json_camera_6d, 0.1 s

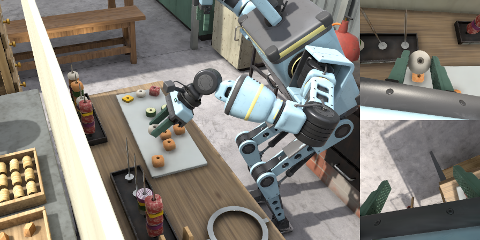R 95 -416 1606, -2 81 59, 20 58 -79, 110. L -72 23 1100, -72 62 32, -16 -59 79, 37. Base. Camera 848, 2 -81 -59
{"right": {"position": [0.095, -0.416, 1.606], "rotation": [0.981, -0.099, 0.169, 0.195, 0.583, -0.789], "gripper": 0.110}, "left": {"position": [-0.072, 0.023, 1.100], "rotation": [-0.678, -0.515, -0.524, -0.159, -0.594, 0.789], "gripper": 0.037}, "base": [0.000, 0.000, 0.000]}

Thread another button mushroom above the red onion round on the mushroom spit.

{"right": {"position": [0.095, -0.417, 1.606], "rotation": [0.981, -0.099, 0.170, 0.195, 0.583, -0.789], "gripper": 0.110}, "left": {"position": [-0.066, 0.045, 1.048], "rotation": [-0.661, -0.471, -0.584, -0.265, -0.581, 0.769], "gripper": 0.036}, "base": [0.000, 0.000, 0.000]}
